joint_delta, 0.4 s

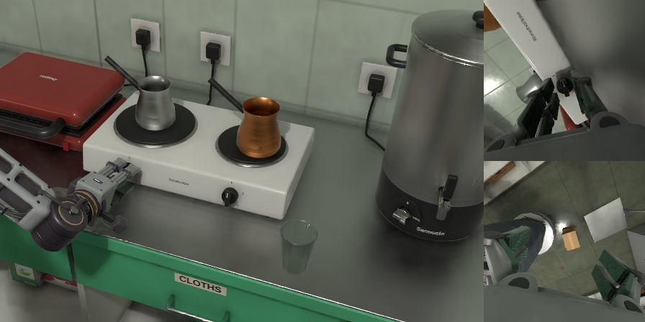R joints 16 111 5 134 -60 91 -138, 353 -336 270, 0 0 -100, 0 -100 0, 112. L joints 47 104 -95 131 -21 -76 -155, 410 615 50, 67 70 -24, -34 1 -94, 32. Torso joints 352. Camera 179 -358 814, 38 71 -59, 90 -43 4

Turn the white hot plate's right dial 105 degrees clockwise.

R501500500500500500500500 L496506497513496492503500
